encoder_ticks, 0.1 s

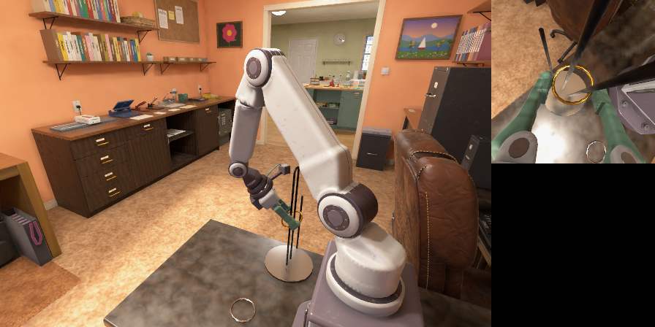R joints 20 37 130 -45 50 -14, 194 -194 180, -54 -38 -75, -57 82 -1, 63. Camera 42 377 583, 42 -82 -39, -89 -45 0
2273,2466,3526,1535,2614,1891,63

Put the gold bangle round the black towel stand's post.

2275,2590,3514,1453,2531,2007,55
